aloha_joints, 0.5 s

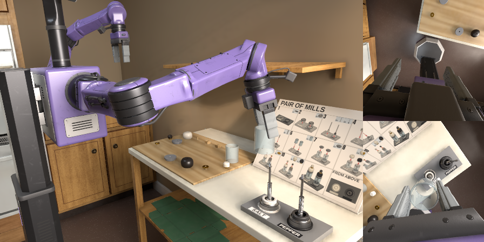R joints 84 98 109 95 -59 -110 -117, 425 -608 252, 21 -12 -97, -52 -86 -1, 55. L joints 153 43 71 107 94 129 -164, 351 150 456, 0 0 -100, 0 -100 0, 94. Torso joints 732. Base. Camera -198 -1058 475, 57 79 -24, 80 -60 -5
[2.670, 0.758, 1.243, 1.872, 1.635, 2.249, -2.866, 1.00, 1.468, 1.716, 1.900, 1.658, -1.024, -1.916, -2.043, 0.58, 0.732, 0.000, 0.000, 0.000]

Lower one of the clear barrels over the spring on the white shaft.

[2.671, 0.756, 1.243, 1.871, 1.635, 2.251, -2.867, 1.00, 1.402, 1.753, 1.731, 1.646, -1.191, -1.579, -2.197, 0.44, 0.732, 0.000, 0.000, 0.000]
